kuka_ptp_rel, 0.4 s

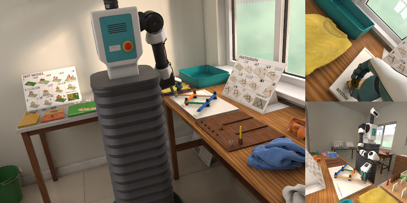R joints 7 9 81 -27 -79 78, 426 -397 58, 1 1 -100, 25 -97 0, 18, tips 15 30 124, 24 63 125, 6 62 126, -10 43 56, -22 42 51. Torso joints 443. Base. Camera -1266 114 634, 92 -18 -34, -23 -96 -12

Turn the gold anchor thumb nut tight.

PTP_REL {A1 11.98, A2 -1.10, A3 -16.01, A4 1.82, A5 -15.85, A6 28.77}
GRIP(3.7)
SET_thumb({thumb_x -0.9, thumb_y -13.6, thumb_z 3.8})
SET_index({index_x 1.0, index_y 6.3, index_z 1.5})
SET_middle({middle_x 0.3, middle_y 8.0, middle_z 2.8})
